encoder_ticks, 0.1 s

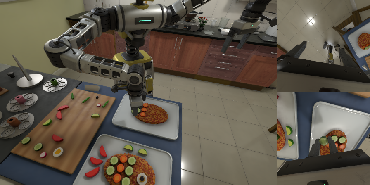R joints 77 46 -91 103 -101 82 -18, 436 -195 885, 0 0 -100, -97 26 0, 28. L joints -32 132 35 95 124 -83 26, 439 322 1122, 0 0 -100, 0 -100 0, 110. Torso joints 432. Base. Camera 776 -356 1357, -65 34 -68, 42 90 5
2924,2575,1017,3216,896,2983,1843,28,1683,3553,2446,3123,3464,1102,2349,110,432,0,0,2048

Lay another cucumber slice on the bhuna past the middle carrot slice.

2923,2489,1007,3197,886,2985,1970,27,1682,3552,2445,3125,3463,1105,2350,110,434,0,0,2048
